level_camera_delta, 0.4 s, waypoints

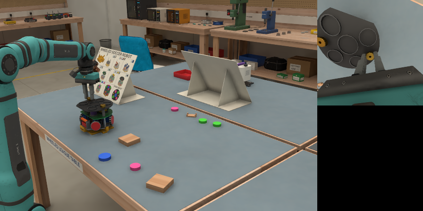R -358 526 1605, 0 100 0, -93 0 36, 21. Base. Camera 670, -1 34 94, 100 4 0

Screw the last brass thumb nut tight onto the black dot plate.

R501500499500617500479 B500500500
